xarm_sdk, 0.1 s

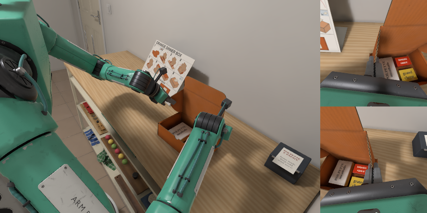R 673 -227 979, 65 40 -65, 55 -84 3, 2. L 608 19 980, 77 0 -64, -3 -100 -3, 2. Base. Camera 208 -625 1474, 38 73 -57, 90 -43 5
right.set_servo_cartesian([672.6, -226.8, 979.1, 177.0, -49.7, 35.4])
right.set_gripper_position(18)
left.set_servo_cartesian([608.1, 18.8, 979.7, -177.0, -50.2, -3.9])
left.set_gripper_position(17)
base.move(0.0, 0.0, 0.0)

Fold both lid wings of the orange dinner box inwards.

right.set_servo_cartesian([661.9, -213.0, 973.2, 178.6, -53.5, 21.7])
right.set_gripper_position(23)
left.set_servo_cartesian([604.6, 1.2, 973.0, -178.2, -53.9, 9.5])
left.set_gripper_position(23)
base.move(-0.1, 0.0, 0.0)
